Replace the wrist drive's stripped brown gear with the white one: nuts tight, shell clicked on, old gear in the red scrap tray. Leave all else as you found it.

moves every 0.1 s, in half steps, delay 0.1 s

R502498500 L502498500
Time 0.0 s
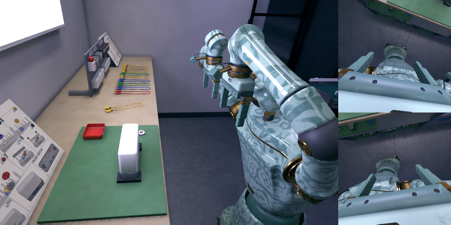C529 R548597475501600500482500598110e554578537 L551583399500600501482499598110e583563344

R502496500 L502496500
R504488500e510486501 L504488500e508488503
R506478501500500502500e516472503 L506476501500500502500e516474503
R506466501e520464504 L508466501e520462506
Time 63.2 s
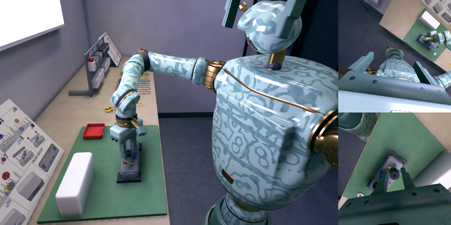C529 R470631405501600499435500424035e474564476 L536515351484598493455499589110e593498316

R500498500500604500500
R500498500499598498500
R502500499499560498500
R500500500500520500500
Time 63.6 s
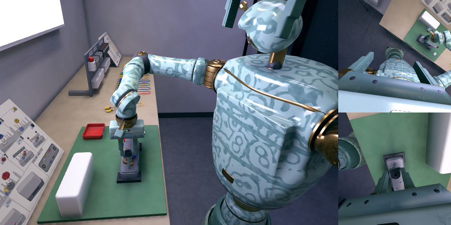C529 R470631405500600500400500491035e474567476 L536515350484598493455499589110e593498316

hold
R502500501500498500481
hold
R502500501500500500500
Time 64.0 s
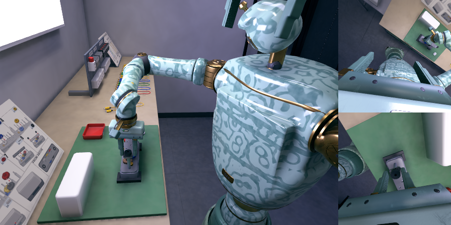C529 R470631405500600500400500500024e474568477 L536515350484598493455499589110e593498316

hold
hold
R502500501500500500490
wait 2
R502500501500454500500
R502500501500410500500
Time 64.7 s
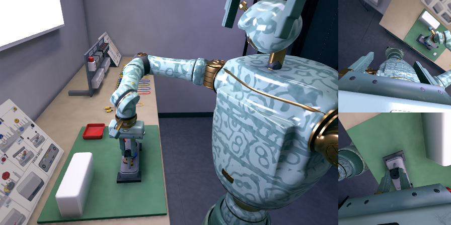C529 R470631405500600500400500496023e474568477 L536515350484598493455499589110e593498316

R502500499501396502500
R502500499501394502500
R502500499501394502500e501478496
R500500500499396502500
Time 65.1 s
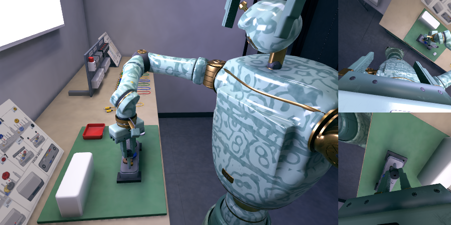C529 R470631405501600500433501426023e474564476 L536515351484598493455499589110e593498316

R500500500499394502500
R499500498499396502500
R501500496501396502500
R501500496501396502500
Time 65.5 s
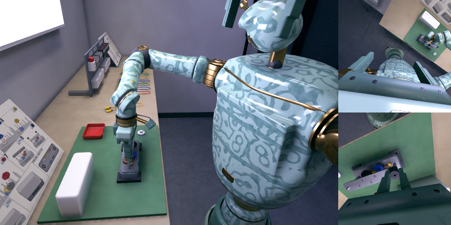C529 R470631406501600500507500400023e474560476 L536515351484598493455499589110e593497316

R501500496499394502500
R501500496499394502500
R500500494501396502500
R502500493501396502500e500480494
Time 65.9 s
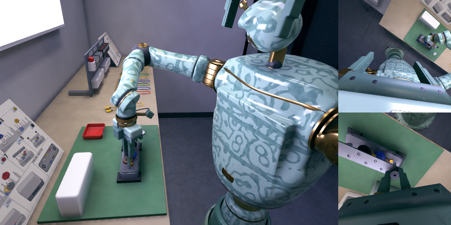C529 R470631406501600500577500436023e475557475 L536515351484598493455499589110e593497316

R502500493498394501500
R502500493498394501500
R504500493498396501500
R504500493499396502500
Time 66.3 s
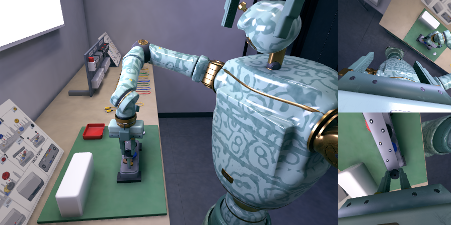C529 R469631406501600501599499511023e475554474 L536515351484598493455499589110e593498316

R506500492498394501500
R506500492498394501500
R506500492500394500500
R506500492500396500500
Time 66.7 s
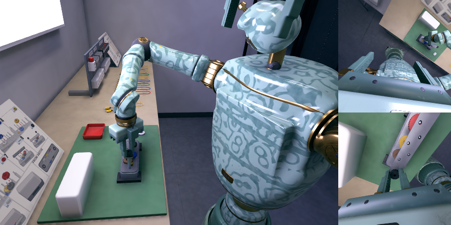C529 R469631406500600501561499579023e475551473 L536515351484598493455499589110e593498316

R507500494499396498500e502486491
R507500494499396498500
R507500494499396498500
R507500496499402498512
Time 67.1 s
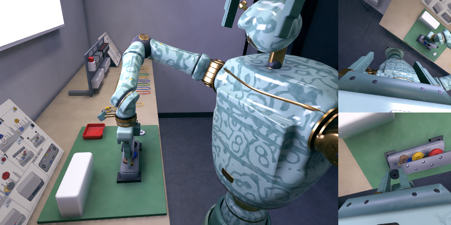C529 R469631406500600501485499599023e476548472 L536515351484598493455499589110e593497316

R507500496499438498500
hold
R502500499
R500500500500508500500
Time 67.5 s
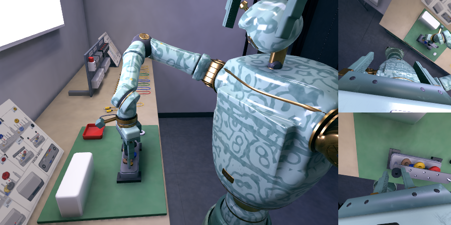C529 R470631405501600500450500587035e476547471 L536515350484598493455499589110e593497316

R500500500498546501500
R500498500498588501500
R501498502500606500500
R500500500499608498500
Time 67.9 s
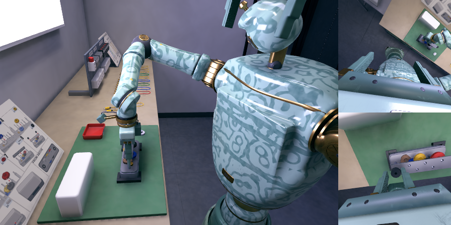C529 R470631405500600500493500600035e476549472 L536515350484598493455499589110e593497316

R500500500498608499500e499508504
R500498500498610501500
R502498501500610500500
R502500501500608500500
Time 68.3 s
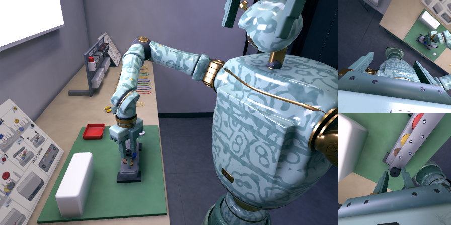C529 R470631405500600500570500571035e475551473 L536515351484598493455499589110e593497316

R500500500498608501500
R500500500498608501500
R500500500500608500500
R500498500499608498500e499510502
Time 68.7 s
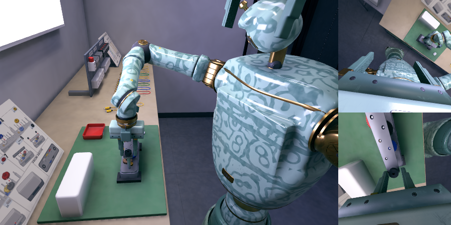C529 R470631405500600500600500496035e475554474 L536515351484598493455499589110e593497316

R500500500498608501500
R500500500498608501500
R502500501499608498500
R501498502500608500500
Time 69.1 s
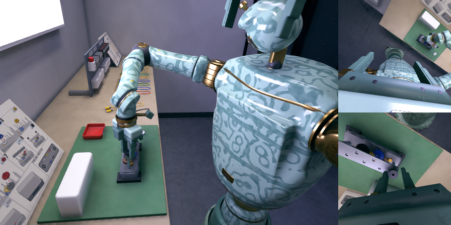C529 R470631405500600500564499423035e475557475 L536515351484598493455499589110e593497316

R500498500500610500500e499510504
R502500499498608501500
R502500499500608500500
R500500500499600498500
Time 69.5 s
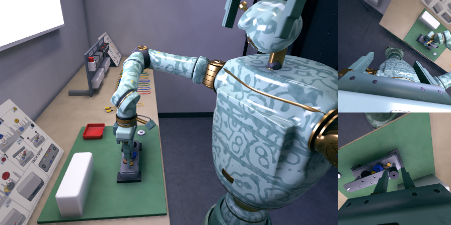C529 R470631405500600500486500401035e474560476 L536515350484598493455499589110e593498316

R500500500499562498500
R501500502500520500500
hold
R502498499500500500481
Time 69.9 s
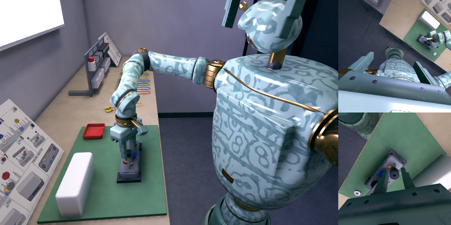C529 R470631405501600500450500414035e474563476 L536515351484598493455499589110e593498316

hold
hold
hold
R500498500500492500500
R500498500500456500490
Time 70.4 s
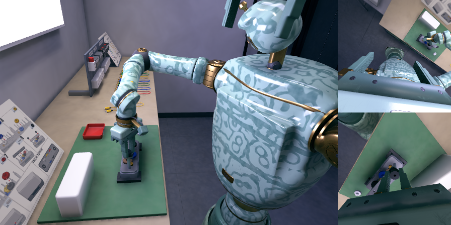C529 R470631405501600500449500414024e474563476 L536515351484598493455499589110e593498316

R499498498501418502500e501480496
R499498498501402502500
R499498498501398502500
R499498496500398500500
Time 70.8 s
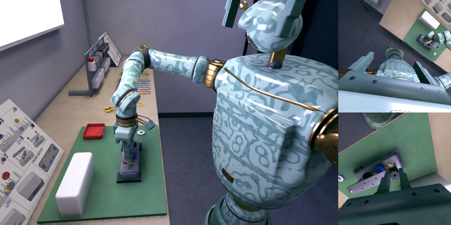C529 R470631405501600500499500400024e474560476 L536515351484598493455499589110e593497316

R499498496500398500500
R500498494501400502500
R500498494501400502500
R500498494500398500500
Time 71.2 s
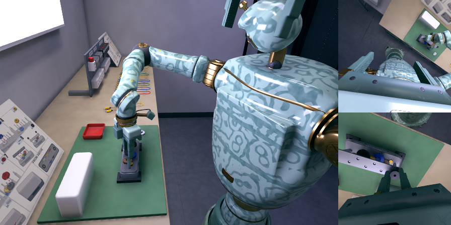C529 R470631406501600500569500427024e475557475 L536515351484598493455499589110e593497316

R502498493498398501500
R502498493498398501500e502480491
R504498493498398501500
R504498493500398500500
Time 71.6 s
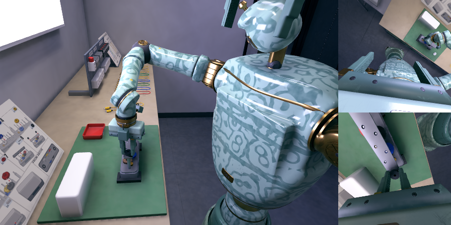C529 R469631406500600500600500496024e475554474 L536515351484598493455499589110e593497316

R504500493500398500500
R505500495498398501500
R505500495498398501500
R505500495500398500500
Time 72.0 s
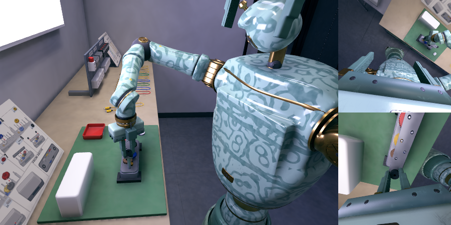C529 R469631406501600500574499567023e475551473 L536515351484598493455499589110e593497316

R505500495500398500500
R507500494500400500500
R507500494498406501500
R507496494499440498500
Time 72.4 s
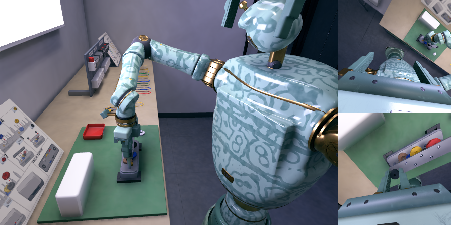C529 R469631406500600501507499600023e476549472 L536515351484598493455499589110e593497316

R507494496499478498500
hold
hold
hold
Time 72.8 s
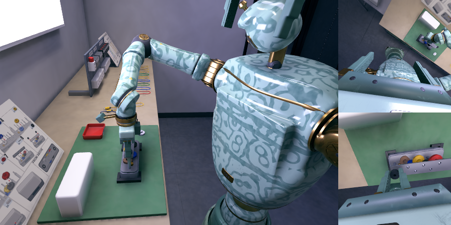C529 R469630406500600500480500598023e476548472 L536515351484598493455499589110e593497316

R505488496
R504478491498506499500
R497480468498534499500
R487492445500566500500
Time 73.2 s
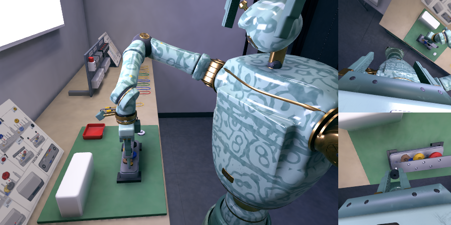C529 R469628404500600499486501599023e476547472 L536515351484598493455499589110e593497316

R482516434500586500500
R481540437500596500500e487530435
R484560448498602501500e488542441
R488574458498606501500e490554455
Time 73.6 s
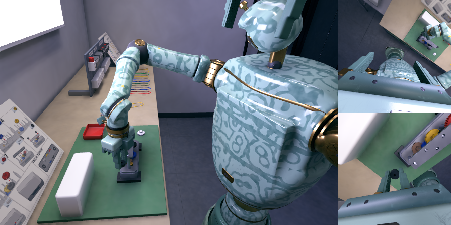C529 R465633390501600501551499586023e473551458 L536515350484598493455499589110e593497316

R490582461498608501500e492562456
R491584465498602501500
R494572477498566501500
R497556488499528502500
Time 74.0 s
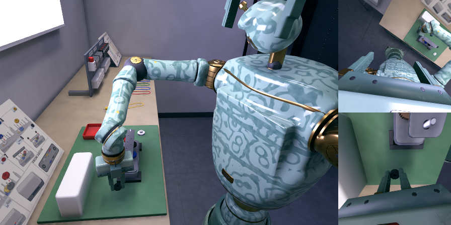C529 R463651382501600501596499527023e472564448 L536515350484598493455499589110e593498316

R501538496
R500522500
R501510502
hold
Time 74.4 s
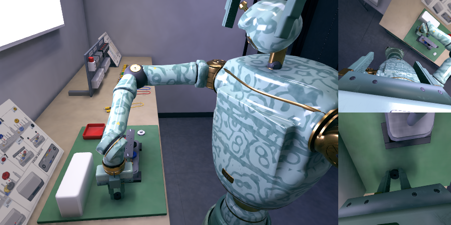C529 R463658381500600500598500521023e472570445 L536515351484598493455499589110e593498316

R501502502500502500500
hold
hold
R500500500
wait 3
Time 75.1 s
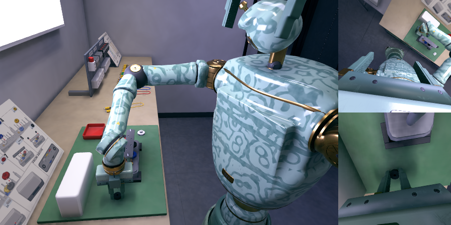C529 R463658381500600500598500520023e472570445 L536515350484598493455499589110e593498316

R500500500500500500515
hold
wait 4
R501498502
R501488502
